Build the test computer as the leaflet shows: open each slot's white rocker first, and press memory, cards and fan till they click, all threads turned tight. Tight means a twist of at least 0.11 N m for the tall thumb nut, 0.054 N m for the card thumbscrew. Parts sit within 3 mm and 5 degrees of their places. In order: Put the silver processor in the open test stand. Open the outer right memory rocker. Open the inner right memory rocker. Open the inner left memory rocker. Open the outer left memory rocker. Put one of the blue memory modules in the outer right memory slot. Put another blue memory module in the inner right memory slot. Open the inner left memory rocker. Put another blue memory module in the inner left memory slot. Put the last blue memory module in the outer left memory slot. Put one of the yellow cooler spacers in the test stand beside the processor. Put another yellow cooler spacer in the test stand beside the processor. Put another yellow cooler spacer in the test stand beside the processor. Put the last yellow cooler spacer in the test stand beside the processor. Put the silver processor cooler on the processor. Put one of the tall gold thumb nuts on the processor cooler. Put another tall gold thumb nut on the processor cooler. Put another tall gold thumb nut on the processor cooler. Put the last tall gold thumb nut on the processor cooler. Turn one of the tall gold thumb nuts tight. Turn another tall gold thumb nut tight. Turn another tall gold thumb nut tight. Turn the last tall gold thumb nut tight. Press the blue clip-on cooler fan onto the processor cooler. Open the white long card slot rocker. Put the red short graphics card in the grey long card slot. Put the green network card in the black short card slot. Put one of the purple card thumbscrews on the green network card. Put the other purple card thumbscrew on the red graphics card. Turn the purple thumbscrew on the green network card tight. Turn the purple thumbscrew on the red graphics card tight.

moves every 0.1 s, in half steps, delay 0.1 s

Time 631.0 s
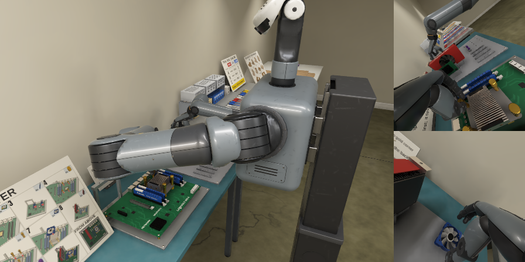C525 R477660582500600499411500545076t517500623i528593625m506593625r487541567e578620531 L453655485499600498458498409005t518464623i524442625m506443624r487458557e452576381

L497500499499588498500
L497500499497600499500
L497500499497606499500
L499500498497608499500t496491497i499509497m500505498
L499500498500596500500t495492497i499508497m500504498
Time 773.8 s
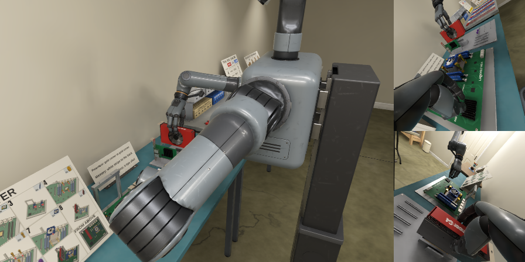C525 R476632540500600500452500412035t517521623i526571625m506572624r486542556e571584545 L467656425500600499527499404004t516464623i524443625m506443624r487459567e484568323

L513500467501454502500e552516475
L514502464501452502500e549514478
L514502464500452500500
L513502467500454500500
L512502470498456501500
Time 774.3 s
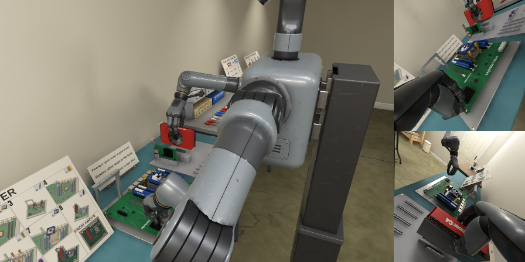C525 R476632540500600500452500412035t517521623i526571625m506572624r486542556e571585545 L470657416500600500566499425004t516464623i524443625m506443624r487459567e498572316

L512502474498464501500
L508500480500474500500
L505500488500486500500
hold
hold
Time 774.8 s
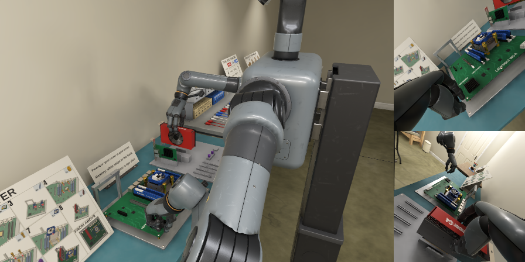C525 R476632540500600500452500412035t517521623i526571625m506572624r486542556e571584545 L473657410500600499585499447004t516464623i524443625m506443624r487459567e506575314

hold
hold
L501500502500502500500
L497500508500514500500
L493502517500526500500
L490504525500536500500
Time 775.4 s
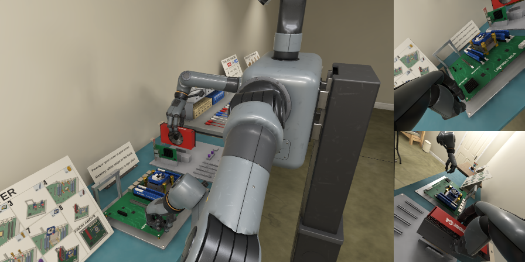C525 R476632540500600500452500412035t517521623i526571625m506572624r486542556e571584545 L473657411500600499582500443004t516464623i524443625m506443624r487459567e505575314

L488504530500544500500
L487502533500548500500
L489502532502548499500
L489502532502548499500
L487502533500548500500
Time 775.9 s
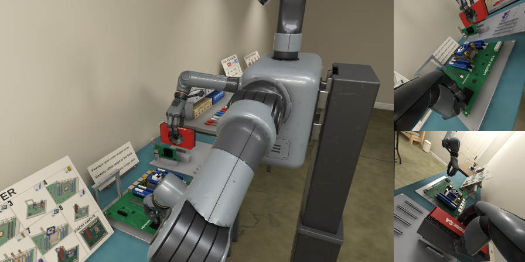C525 R476632540500600500452500412035t517521623i526571625m506572624r486542556e571584545 L469658419500600499553499415004t516464623i524443625m506443624r487459567e494572318

L487502533500548500500
L489504532499548498500
L489502532499548498500
L487502533502548499500e425456556
Rt506538486m500482494 L488502535502548499500e423450566
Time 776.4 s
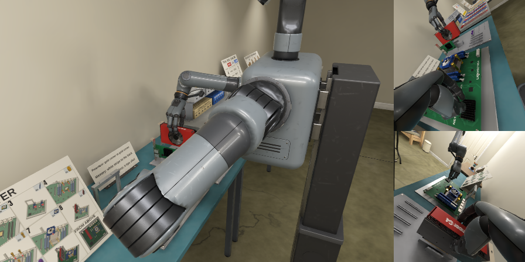C525 R476632540500600500452500412035t517521623i526571625m506572624r486542556e571584545 L466659428500600498510499401004t516464623i524443625m506443624r487459567e478567327

L487502533500548500500e426446576
L489502532499548498500e432448584
L487502528497544499500e442448586
L492500524498536501500
L495498518500528500500
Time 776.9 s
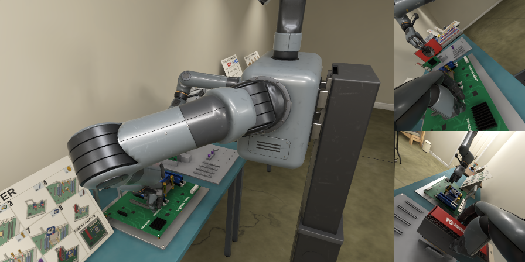C525 R476632540500600500452500412035t518521623i526571625m506572624r486542556e571584545 L462661437500600499466499406004t516464623i524443625m506443624r487459567e459553348

L500498509
L501500502500504500500
hold
hold
hold
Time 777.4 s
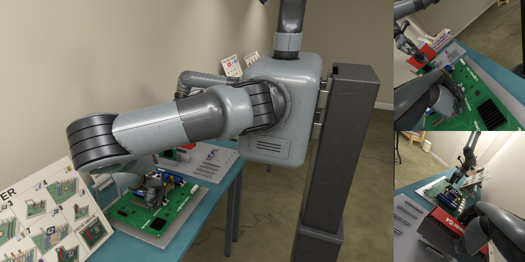C525 R476632540500600500452500412035t518521623i526571625m506572624r486542556e571584545 L461660439499600499454499411004t516464623i524443625m506443624r487459567e457553353

hold
L502500499
L502510499
L502522499
Rt504538486 L502528499499502498500
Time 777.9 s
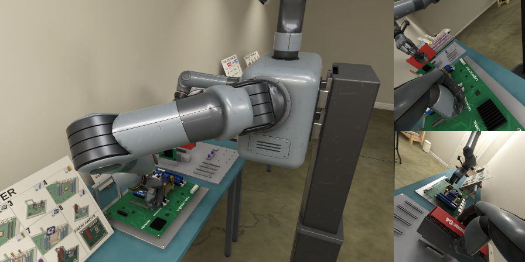C525 R476632540500600500452500412035t518521623i526571625m506572624r486542556e571584545 L461661439499600499454499411004t516464623i524443625m506443624r487459567e457554354

L499526498
L499518498
L497510495m500497503
L497496495e498490501
L496480495m500495504e498476496
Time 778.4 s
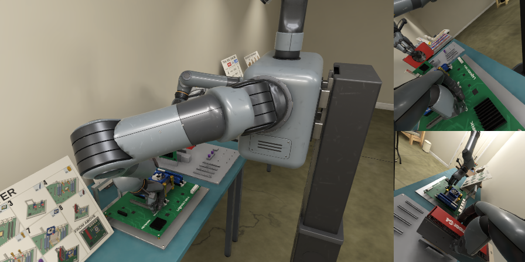C525 R476632540500600500452500412035t517521623i526571625m506572624r486542556e571584545 L462665440500600500453500412003t516464623i524443625m506446622r487459567e457557355

L498472496498496501500m500496503
L504474494500490500500m500499500
L505478488500482500500m500501499
L506484486500474500500
L506488486500474500500
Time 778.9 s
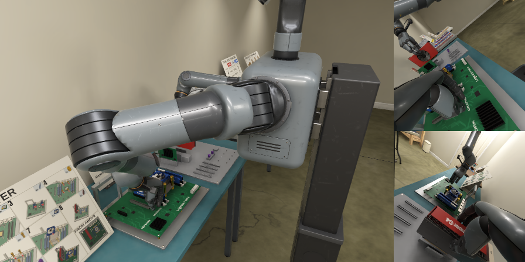C525 R476632540500600500452500412035t517521623i526571625m506572624r486542556e571584545 L462659438500600499461499408005t516464623i524443625m506442625r487459567e457551352

L506492486500478500500
L507496483500476500500
L508496480503472501500
L508496480503474501500
L508498480500476500500
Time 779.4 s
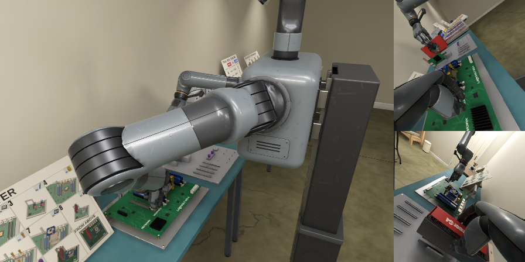C525 R476632540500600500452500412035t517521623i526571625m506572624r486542556e571584545 L464657434500600499484499401004t516464623i524443625m506442625r487459567e464555340

L507500479500472500500
L509500478500468500500
L510498475501466502500
L509498473501466502500
L510500471501462502500
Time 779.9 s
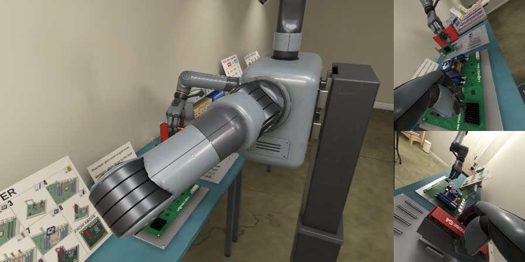C525 R476632540500600500452500412035t517521623i526571625m506572624r486542556e571584545 L466657428500600499512499401004t516464623i524443625m506442625r487459567e476563328

Rt503538486 L512500470500458500500
L515502466500454500500
L514502464501452502500
L514500464501452502500
L514500464500452500500e540510481
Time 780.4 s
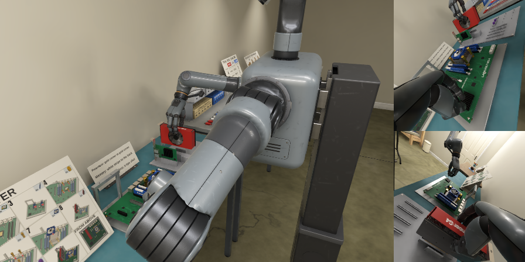C525 R476632540500600500452500412035t516521623i526571625m506572625r486542556e571584545 L469657420500600499551499414004t516464623i524443625m506442625r487459567e490569319

L515502466500454500500e533510486
L512502470500458500500
L510502475500464500500
L508500480500474500500
L505500488500486500500
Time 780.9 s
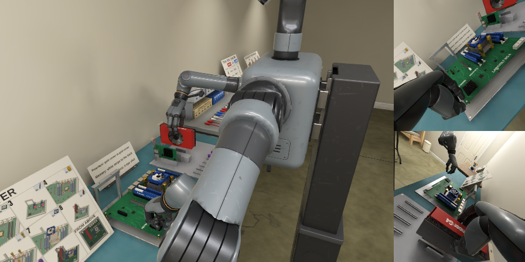C525 R476632540500600500452500412035t516521623i526571625m506572625r486542556e571584545 L472657411500600500581499442004t516464623i524443625m506442625r487459567e500571315

hold
hold
hold
hold
Rt506538486
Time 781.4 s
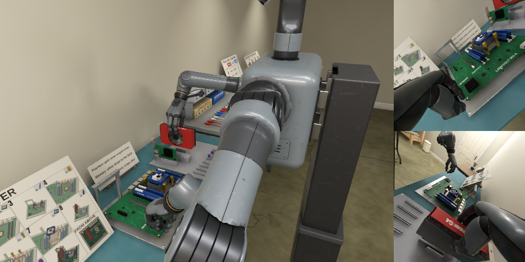C525 R476632540500600500452500412035t516521623i526571625m506572625r486542556e571584545 L473657410500600500585499447004t516464623i524443625m506442625r487459567e501572314

hold
hold
hold
R499472498
R500446496
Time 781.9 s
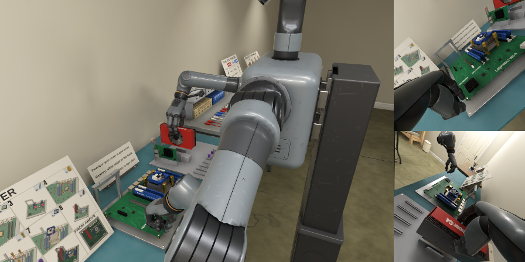C525 R476632540500600500452500412035t516521623i526571625m506572625r486542556e571584545 L473657410500600499585499447004t516464623i524443625m506442625r487459567e501572314

R499438494
R498444487
R494450483
R491454478
R491456473
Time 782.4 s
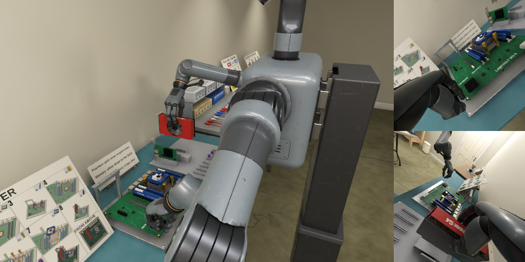C525 R475618537500600500452500412035t516521623i526571625m506572625r486542556e571580547 L473657410500600499585499447004t516464623i524443625m506442625r487459567e501572314

R490458467
R487464460
R483468452
R483472446
R480474441
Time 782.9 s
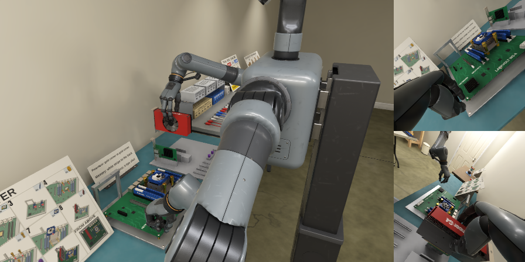C525 R471608527500600500452501412035t516521623i526571625m506572625r486542556e567579548 L473657410500600499585499447004t516464623i524443625m506442625r487459567e501572314

R477476431
R475478421500502500500
R470480410
R466480403500500500500
R467480400
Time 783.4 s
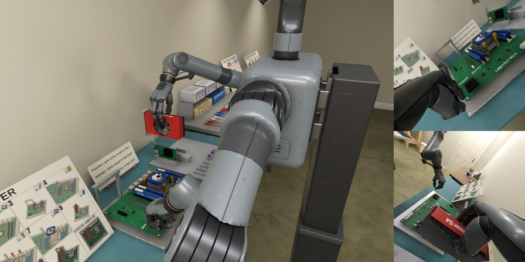C525 R464603506501600501451501413035t516521623i526571625m506572625r486542556e557580546 L473657410500600499585499447004t516464623i524443625m506442625r487459567e501572314

R467482400
R467480400
R467480400
R466482403500502500500
R468484407
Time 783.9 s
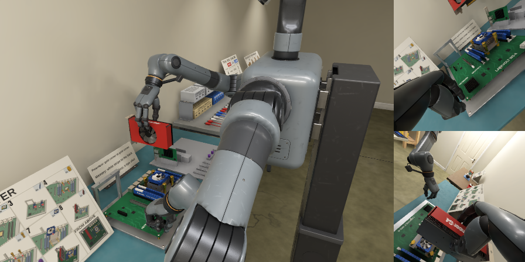C525 R454599479501600501452502413035t516521623i526571625m506572625r486542556e540581540 L473657410500600499585499447004t516464623i524443625m506442625r487459567e501572314

R473486417
R477492431
R481498443
R484504448
R487510455
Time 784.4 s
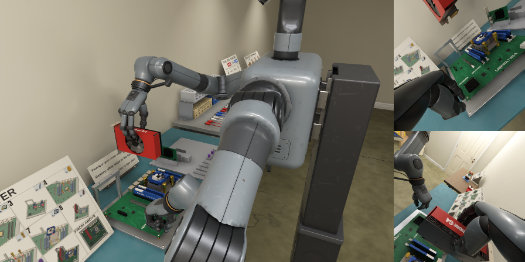C525 R447597459502600502451502413035t516521623i526571625m506572625r486542556e525581530 L473657410500600499585499447004t516464623i524443625m506442625r487459567e501572314

R487516460
R488522466
R490526471
R493530477
R496536482
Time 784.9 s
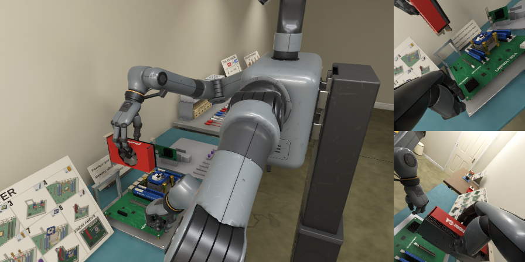C525 R444604449501600502451502413035t516521623i526571625m506572625r486542556e520582524 L473657410500600500585499447004t516464623i524443625m506442625r487459567e501572314

R498544487
R501550493
R501558497
R500566500
R500558500
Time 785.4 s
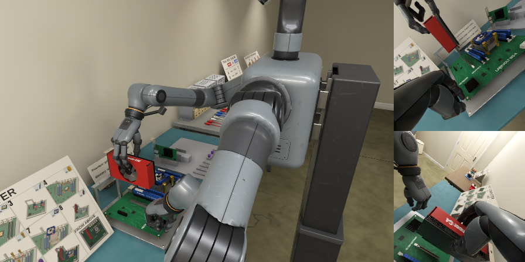C525 R443619446501600501451502413035t516521623i526571625m506572625r486542556e522587521 L473657410500600500585499447004t516464623i524443625m506442625r487459567e501572314

R502548499
R502540499
R502540499
R500538500
R501538502
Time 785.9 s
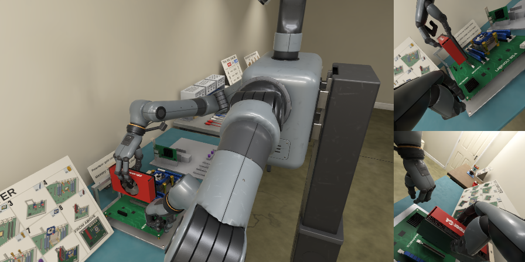C525 R443632446501600501451502413035t516521623i526571625m506572625r486542556e525592519 L473657410500600500585499447004t516464623i524443625m506442625r487459567e501572314

R495528504
R493516504
R495504503
hold
hold
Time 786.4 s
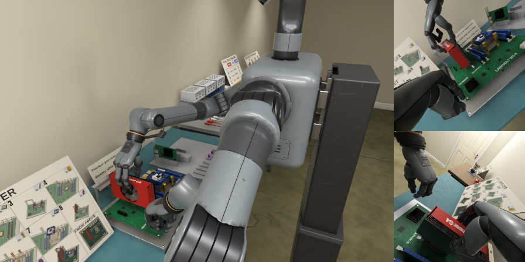C525 R442638447501600501451502413035t516521623i526571625m506572625r486542556e525594518 L473657410500600500585499447004t516464623i524443625m506442625r487459567e501572314

hold
hold
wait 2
R500504500501498502500
R500510500500496504500
R503512501
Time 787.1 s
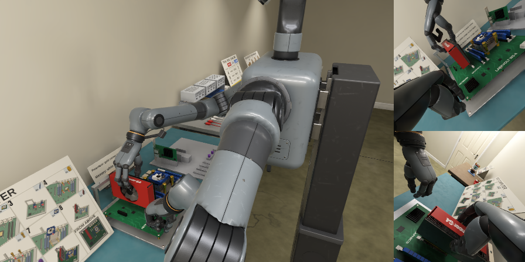C525 R441639447501600502451502413035t516521623i526571625m506572625r486542556e525594518 L473657410500600500585499447004t516464623i524443625m506442625r487459567e501572314

R503510501
hold
hold
hold
hold
R502504499
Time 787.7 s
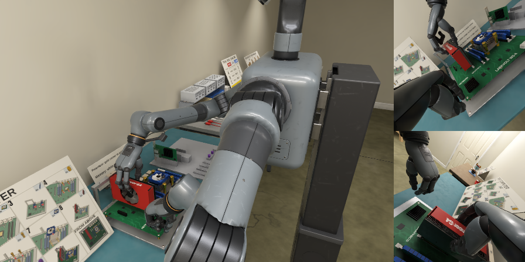C525 R442641447499600501452501412035t516521623i526571625m506572625r486542556e526595518 L473657410500600500585499447004t516464623i524443625m506442625r487459567e501572314

R502512499
R502516499
R503522501
R503522501
hold
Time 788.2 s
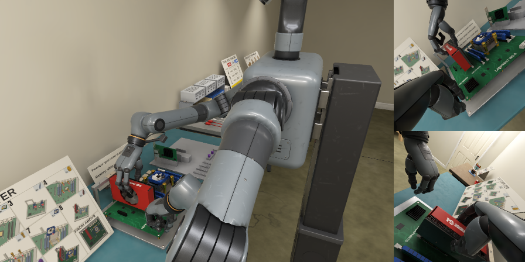C525 R442643447498600501452500412034t516521623i526571625m506572625r486542556e526595517 L473657410500600500585500447004t516464623i524443625m506442625r487459567e501572314

hold
R501504502
R501490502
R501488502
hold
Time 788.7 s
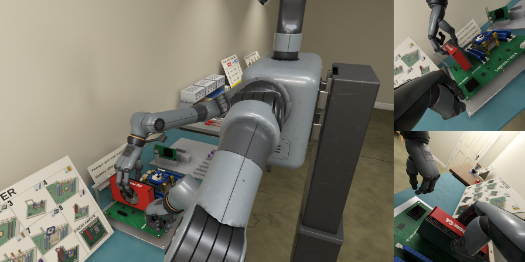C525 R442642447500600501453501412035t516521623i526571625m506572625r486542556e526595518 L473657410501600500585499447004t516464623i524443625m506442625r487459567e501572314

hold
R502488499
Rt506538486m500481492
hold
hold
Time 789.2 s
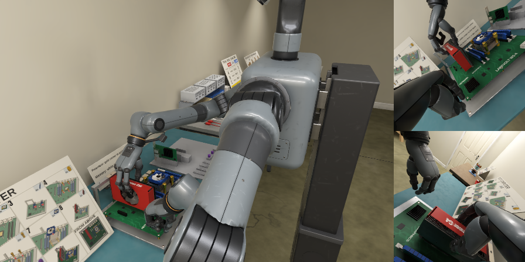C525 R442642447499600501453501412035t517521623i526571625m506572625r486542556e526595518 L472657410501600500585499447004t516464623i524443625m506442625r487459567e501572314

hold
R502492499t503520495i499490498m500490497
Rt500501500i500499500m500499500
Rt500499500i500501500m500501500
Rt500499500i500501500m500501500
Rt500499500i500502500m500502500
R501502502t500499500i500503500m500503500
Rt500492499i501508499m500508499r500499504
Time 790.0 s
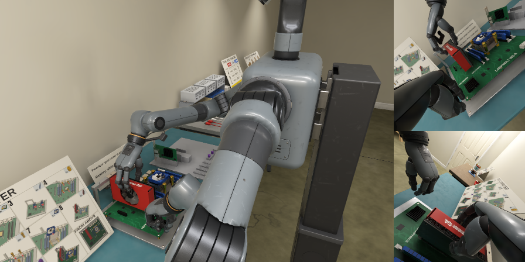C525 R442641447499600501453500412040t517517624i526574625m506574625r486542556e526595518 L473657410500600500585499447004t516464623i524443625m506442625r487459567e501572314

Rt500493500i501507500r500498506
Rt500496500m500504500r500498508
Ri500501500
R503490501t500501500r500500504
R501470502t500501500
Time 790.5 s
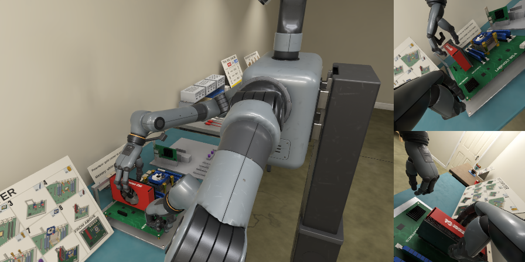C525 R442641447499600501452501412054t516511624i527581625m506582625r487540564e526595518 L473657410500600500585499447004t516464623i524443625m506442625r487459567e501572314

R501460506r500500502
R505464515
R509470527
R511478537502500499500
R514488551
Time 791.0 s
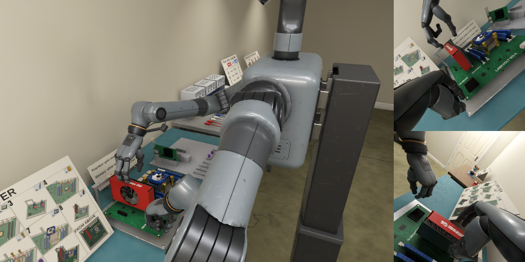C525 R443632450499600501452501412052t517512624i527581625m506581625r487540567e527593521 L473657410500600500585499447004t516464623i524443625m506442625r487459567e501572314

R517492563502500499500
R523498575501500497500
R526502590503500496500
R529506600
R530508603504500498500
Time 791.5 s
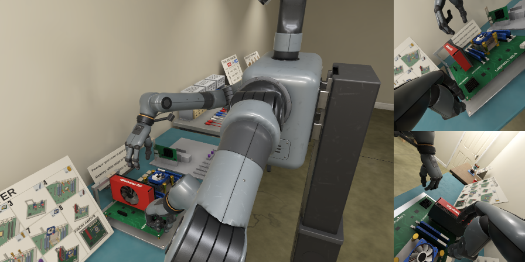C525 R448631469500600503452503412052t517512624i527581625m506581625r487540567e536590531 L473657410500600500585499447004t516464623i524443625m506442625r487459567e501572314

R531510605
R530510603503502496500
R530510603
R528512604503500496500
R529512601
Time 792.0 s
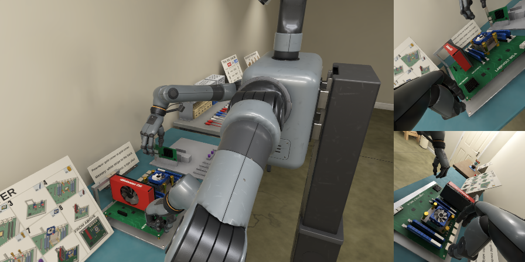C525 R457633497502600505452505413052t517512624i527581625m506581625r487540567e551586541 L473657410500600500585499447004t516464623i524443625m506442625r487459567e501572314

R528514598504500498500e535476521
R525516583
R517514563
R513518545501502497500
R509524531
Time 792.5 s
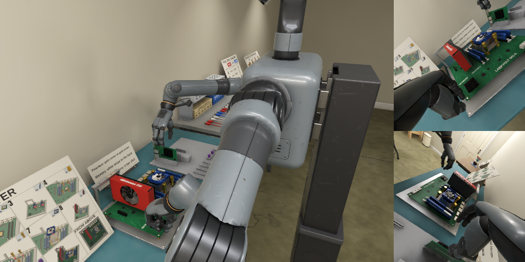C525 R464637521503600507452507413052t517512624i527581625m506581625r487540567e559581546 L473657410500600500585499447004t516464623i524443625m506442625r487459567e501572314

R504522518502500499500
hold
hold
hold
hold
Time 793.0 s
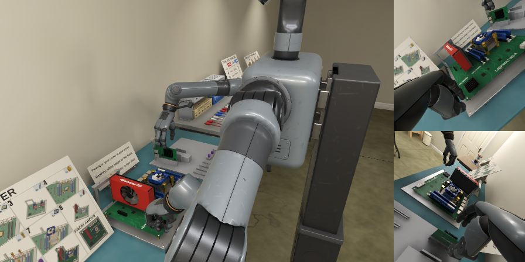C525 R465641526504600507452508413052t517512624i527581625m506581625r487540567e560582546 L473657410500600500585499447004t516464623i524443625m506442625r487459567e501572314

hold
Rt500506500i499494500m500494500
Rt500511500i499489500m500488500
Rt500512500i499488500m500488500
Rt500510500i500495500m500494500
Rt500503500i500495500m500495500
Rt500503500
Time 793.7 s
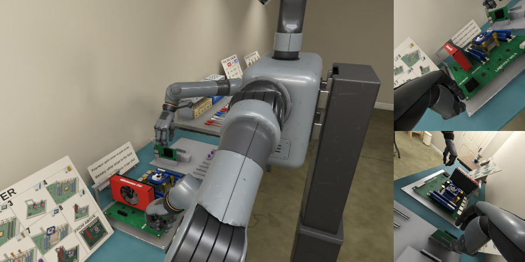C525 R465641526504600507452508413029t516524624i526569625m506569625r487540567e560582546 L473657410500600500585499447004t516464623i524443625m506442625r487459567e501572314

Rt501503499m500497499
Rt501512497i499494498m500493497r500500497
Rt500501500i500500499m500500499r500501500
Ri500501500m500502501r500500501
hold
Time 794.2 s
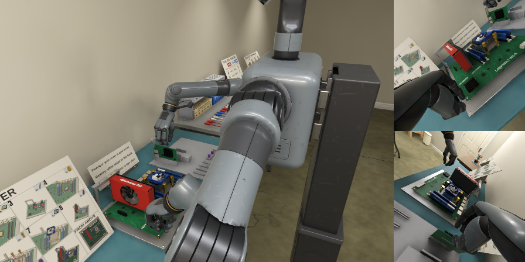C525 R465641526504600507452508413015t517532622i525564623m506563623r487540565e560582546 L473657410500600500585499447004t516464623i524443625m506442625r487459567e501572314

hold
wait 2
R500508500
R500524500
R500532500
R500532500
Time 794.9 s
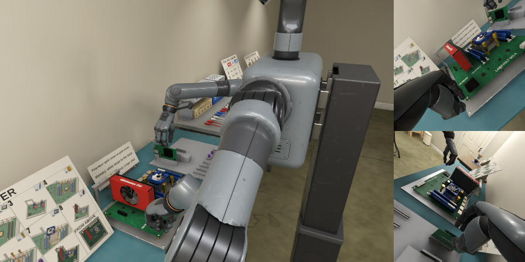C525 R465644526504600507452508413022t517528623i525566624m506567625r487540567e560583545 L473657410500600500585499447004t516464623i524443625m506442625r487459567e501572314

R500530500500498500500
R500528500
R500518500
R500508500
hold
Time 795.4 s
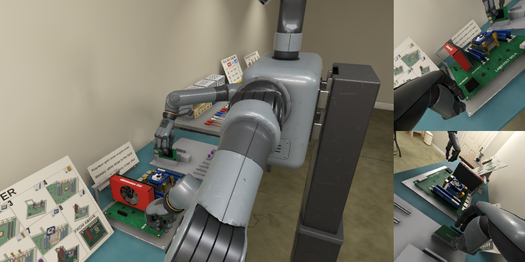C525 R465651526504600507452508412023t517528623i525566624m506567625r487540567e559586544 L473657410500600500585499447004t516464623i524443625m506442625r487459567e501572314

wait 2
Rt500505500i500496500m500495500
hold
Rt500505500i500496500m500494500
Rt500504500i500496500m500494500
Rt500504500i500496500m500494500
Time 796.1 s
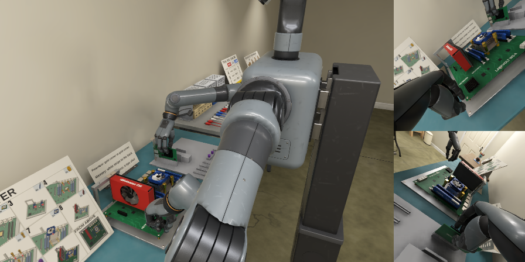C525 R465651526504600507452508412014t517532623i525563624m506562625r487540567e559586543 L473657410500600500585499447004t516464623i524443625m506442625r487459567e501572314

Rt500502500i500496500m500499499
Rt500499500i500496500m500500499
Ri500496500
Rt501509497i500498499m500495498r500500499
Rt503525491i499492496m500488495r500500497
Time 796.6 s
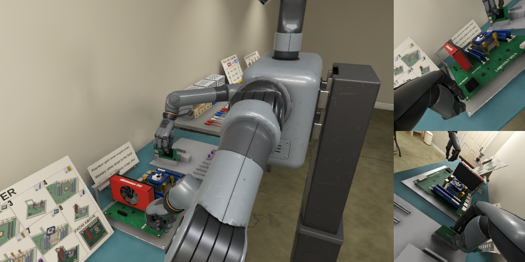C525 R465651526504600507452508412010t517532624i524558625m506560625r487540567e559586543 L473657410500600500585499447004t516464623i524443625m506442625r487459567e501572314

Rt505536483i499486493m500483492
Rt505537481i499483492m500482490r500500497
R500492500t505535482r500500497
R502478499m500481490r500500497
R500466500r500500497
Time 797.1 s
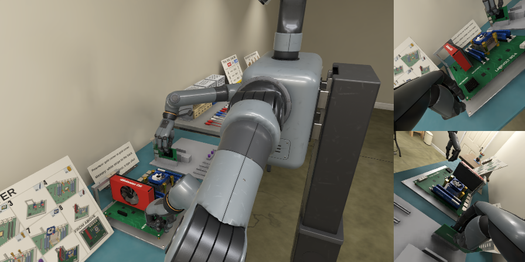C525 R465651526504600507452508412005t516536623i524558624m506558624r487540563e559586544 L473657410500600500585499447004t516464623i524443625m506442625r487459567e501572314

R500462500r500500497
R501464502
R500466500t506534483r500501497
R500474500
R500488500
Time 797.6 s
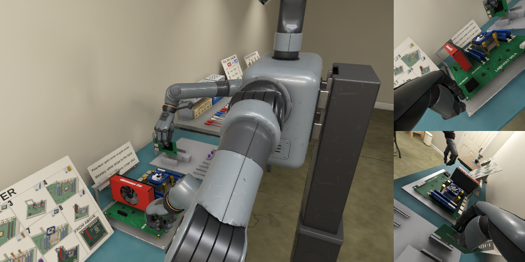C525 R465642526504600507452508413005t516536623i524558624m506558624r487541559e560582546 L473657410500600500585499447004t516464623i524443625m506442625r487459567e501572314

Rr500501499
hold
hold
hold
R491488473
R482478444
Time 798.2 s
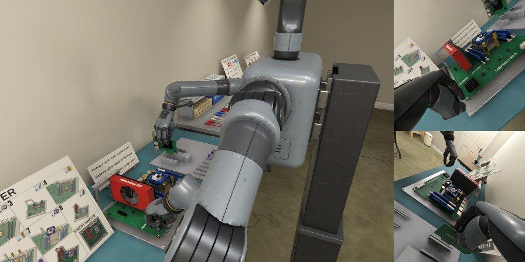C525 R465640525504600507452509413005t516536623i524558624m506558624r487542557e560582546 L473657410500600500585499447004t516464623i524443625m506442625r487459567e501572314

R474470424
R470466410
R467464405499500503500
R469464404
R469464404e449500482
